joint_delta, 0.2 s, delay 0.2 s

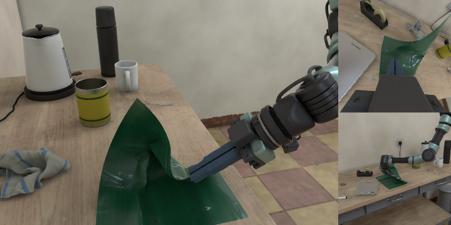R joints 66 -26 -122 72 -69 -70 48, 340 395 115, 75 -7 -66, 23 -91 35, 2. Torso joints 842. Camera 348 890 490, 7 -89 -46, -100 -8 -1

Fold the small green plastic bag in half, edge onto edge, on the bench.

R546528506362500681629503
